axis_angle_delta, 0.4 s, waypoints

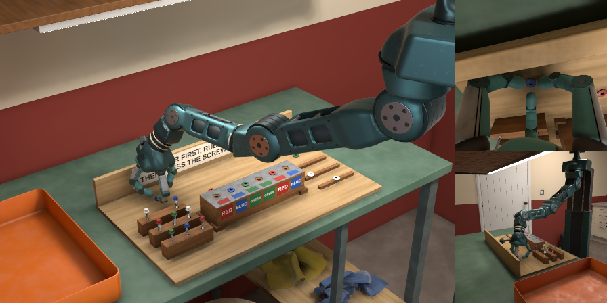R 702 -72 21, 0 0 -100, -92 -38 0, 24, tips 0 -21 137, 17 10 136, -17 10 137. Base. Camera -156 1149 987, 41 -77 -49, -88 -47 -1

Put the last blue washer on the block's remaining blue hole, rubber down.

position: 0.0 0.0 -1.3; rotation: 0.63 0.77 0.07 0.1; gripper: 1.2; thumb: 0.0 0.6 0.0; index: -0.5 -0.4 0.0; middle: 0.6 -0.4 0.0
